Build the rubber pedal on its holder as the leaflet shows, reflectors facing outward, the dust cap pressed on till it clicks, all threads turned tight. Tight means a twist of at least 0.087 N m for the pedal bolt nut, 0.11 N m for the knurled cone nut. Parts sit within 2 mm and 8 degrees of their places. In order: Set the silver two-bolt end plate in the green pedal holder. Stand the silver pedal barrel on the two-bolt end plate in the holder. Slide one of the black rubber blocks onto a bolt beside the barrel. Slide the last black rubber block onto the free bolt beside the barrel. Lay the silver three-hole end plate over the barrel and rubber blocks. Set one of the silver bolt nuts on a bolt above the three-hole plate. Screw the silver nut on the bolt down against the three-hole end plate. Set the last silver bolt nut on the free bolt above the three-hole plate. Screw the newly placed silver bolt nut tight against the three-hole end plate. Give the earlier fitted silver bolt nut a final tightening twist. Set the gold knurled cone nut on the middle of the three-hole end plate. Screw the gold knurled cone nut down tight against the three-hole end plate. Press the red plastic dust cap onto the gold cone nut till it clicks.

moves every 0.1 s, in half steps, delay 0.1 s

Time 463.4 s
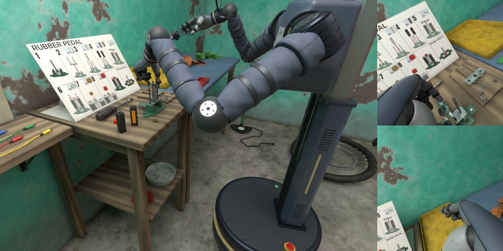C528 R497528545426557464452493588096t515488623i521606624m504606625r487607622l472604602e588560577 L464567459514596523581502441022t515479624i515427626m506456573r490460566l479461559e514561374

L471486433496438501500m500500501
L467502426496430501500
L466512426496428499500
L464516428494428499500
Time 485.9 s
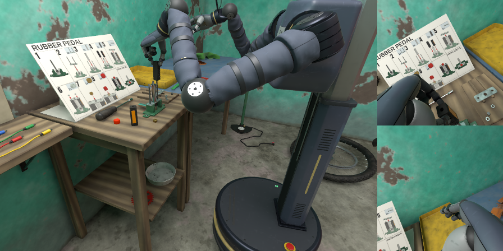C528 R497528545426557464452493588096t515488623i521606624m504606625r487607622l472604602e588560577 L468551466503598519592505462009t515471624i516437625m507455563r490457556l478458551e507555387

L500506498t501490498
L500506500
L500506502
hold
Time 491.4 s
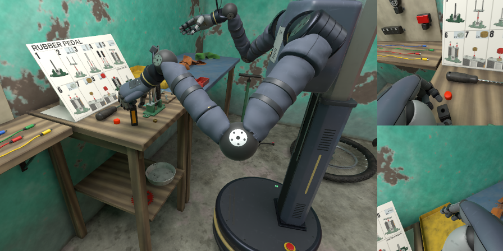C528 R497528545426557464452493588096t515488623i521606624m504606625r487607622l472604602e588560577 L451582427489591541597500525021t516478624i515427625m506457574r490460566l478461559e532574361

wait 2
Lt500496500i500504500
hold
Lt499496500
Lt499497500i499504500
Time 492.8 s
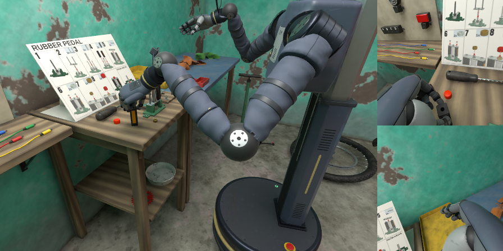C528 R497528545426557464452493588096t515488623i521606624m504606625r487607622l472604602e588560577 L451582428489591541597500525011t515472624i515436626m506457574r490460566l478461559e532574361

Lm500500497r500500497l501500497
Lt501489498m500500497r500500497
Lm500500497l500500498
Lm500500497r500500497l500500498
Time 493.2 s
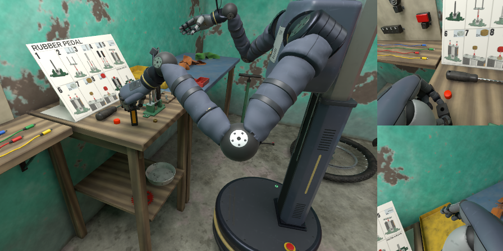C528 R497528545426557464452493588096t515488623i521606624m504606625r487607622l472604602e588560577 L451582428489591541597500525009t515471624i515437625m506457570r490460562l479461556e532574361

Lt501490497m500500497l500499498
L500488498m500500497r500499497l500499498
L500466498
L500442500m500500497r500499498l500499498
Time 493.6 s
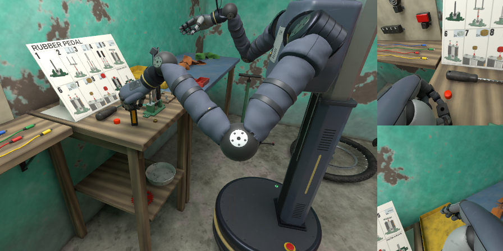C528 R497528545426557464452493588096t515488623i521606624m504606625r487607622l472604602e588560577 L451581427489591541597500525008t515470624i515437625m506456566r490460559l479460553e531574361

L503424503
L505412511500508498500
L510410524500520498500m500499499r500499499l500499499
L517420543500534500500
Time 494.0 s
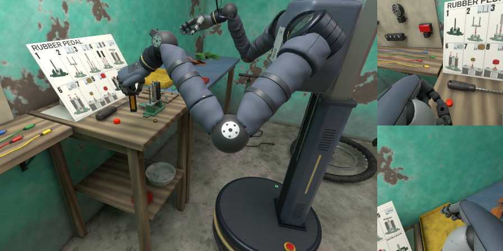C528 R497528545426557464452493588096t515488623i521606624m504606625r487607622l472604602e588560577 L452566428490591541597500523008t515470624i515437625m506456563r490459557l478459552e524568363

L524432564500548500500
L529444575500558500500
L530454581502562500500
L527474570502552500500
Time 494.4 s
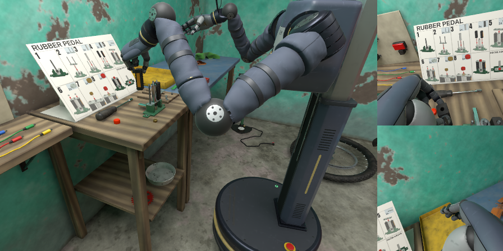C528 R497528545426557465452493588096t515488623i521606624m504606625r487607622l472604602e588560577 L457550441505591541599500489009t515470624i515437625m506455563r490458556l478458551e515560370

L518500547502536500500
L510512524502520500500
L504508507
hold
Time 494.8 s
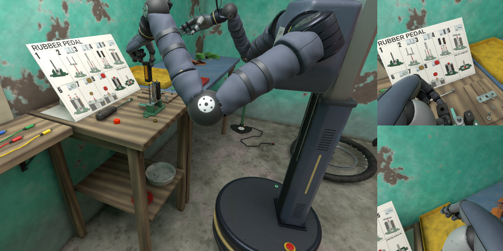C528 R497528545426557464452493588096t515488623i521606624m504606625r487607622l472604602e588560577 L462548453517590539592500461009t515470624i515437625m506455563r490458556l478458551e512559376

hold
hold
L502502500500488502500
L504506499499476504500
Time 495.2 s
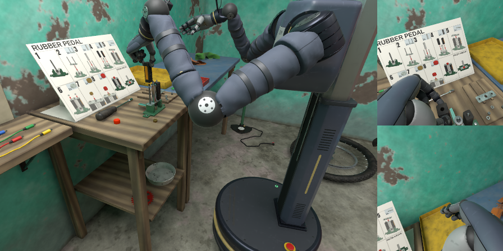C528 R497528545426557464452493588096t515488623i521606624m504606625r487607622l472604602e588560577 L462549453516590540592500462009t515470624i515437625m506455563r490458556l478458551e512559376

L504508499499482502500
L502506500
L500506500
L500508500
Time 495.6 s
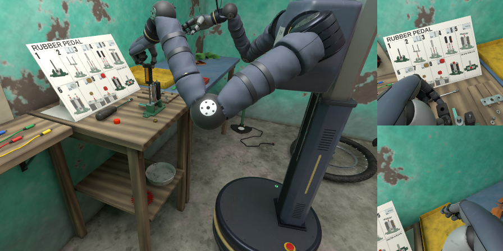C528 R497528545426557464452493588096t515488623i521606624m504606625r487607622l472604602e588560577 L462550453511591541596501471009t515470624i515437625m506455563r490458556l478458551e513561375

L500508500
L500506500
L500504500
hold
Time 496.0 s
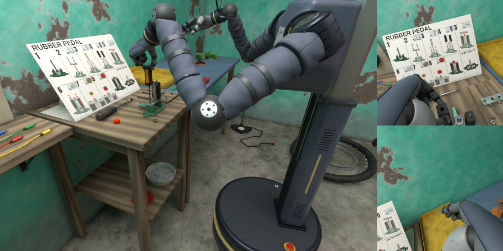C528 R497528545426557464452493588096t515488623i521606624m504606625r487607622l472604602e588560577 L462552453511591540596501471009t515470624i515437625m506455563r490458556l478458551e514562375

hold
hold
L500510500
L500524500
L502538500
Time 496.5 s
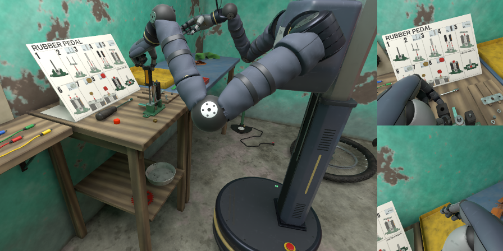C528 R497528545426557464452493588096t515488623i521606624m504606625r487607622l472604602e588560577 L462553453511591540596501471009t515470624i515437625m506455563r490458556l478458551e514562375

L502546500
L500550500
L500550500
L500544500e518516488
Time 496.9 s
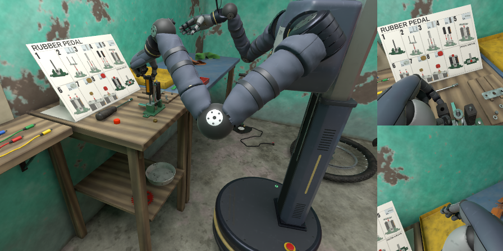C528 R497528545426557464452493588096t515488623i521606624m504606625r487607622l472604602e588560577 L462562453511591540596501471009t515470624i515437625m506455563r490458556l478458551e519567373

L500536500
L500526500
L502518500
L500508500
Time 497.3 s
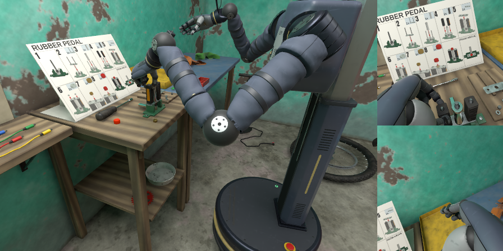C528 R497528545426557464452493588096t515488623i521606624m504606625r487607622l472604602e588560577 L462571453511591540596501471009t515470624i515437625m506455563r490458556l478458551e522570371

hold
L500502500
hold
Lt501493498i501507498r500499500
Lt500498499i500502499
Lt500501500i500499500r500501500
Lt500502500i500498500r500501500
Lt500503500i500497500
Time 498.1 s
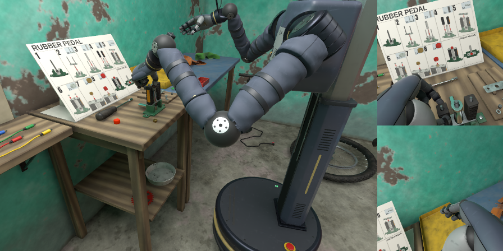C528 R497528545426557464452493588096t515488623i521606624m504606625r487607622l472604602e588560577 L462572453511591540596501471011t515472624i515435625m506455563r490458556l478458551e522571371

Lt500504500i500496500
Lt500506500i500493500m500501505r500500503l500502503
Lm500502507r500501504l500501503
Lm500501507r500501507l501502505
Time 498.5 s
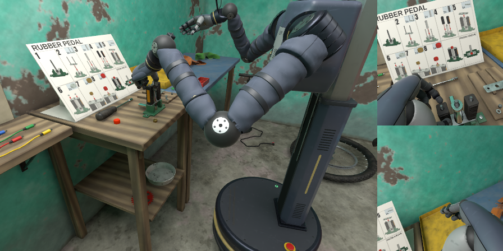C528 R497528545426557464452493588096t515488623i521606624m504606625r487607622l472604602e588560577 L462572453511591540596501471019t515477624i515429625m506456566r491458558l478459553e522571371

Lm500500506l501501503
L500496500m500499504r499500504l500500502
L500476500t500500501m500500502l500500502
L500456500m500500501r500500502
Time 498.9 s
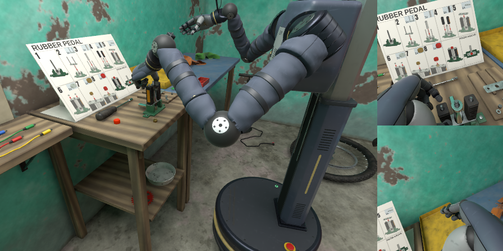C528 R497528545426557464452493588096t515488623i521606624m504606625r487607622l472604602e588560577 L462571453511591540596501471022t515479624i515427625m506457573r490459564l478460556e522571371

L500446500m500500501l500500502
L500450500
L500470500
L502490500l501501501
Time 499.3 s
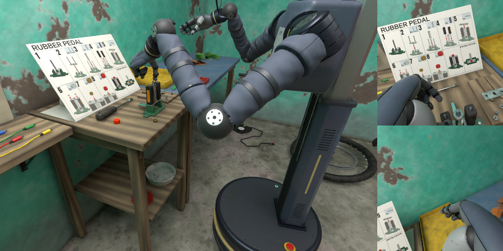C528 R497528545426557464452493588096t515488623i521606624m504606625r487607622l472604602e588560577 L462560453511591540596501471022t515479625i515427625m506457574r490459566l478460559e517566373

hold
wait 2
Lt500504500i500495501
Lt499514502i499486502
Lt500524501i500475500
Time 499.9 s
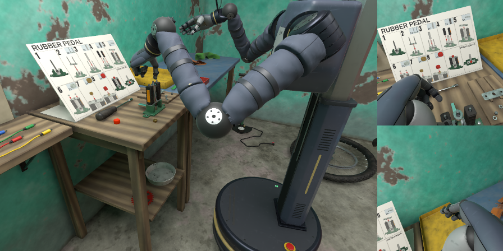C528 R497528545426557464452493588096t515488623i521606624m504606625r487607622l472604602e588560577 L462560453511591540596501471023t515480625i515426626m506457574r490459566l479461560e517565373

Lt500525499i500476498
Lt501519497i501483497
Lt500510497
hold
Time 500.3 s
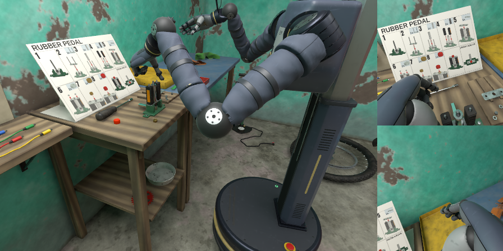C528 R497528545426557464452493588096t515488623i521606624m504606625r487607622l472604602e588560577 L462560453511591540596501471066t515508624i515397624m506457574r490459566l479461560e517565373

hold
hold
hold
hold
L501506520496502501500t500489502i499506501
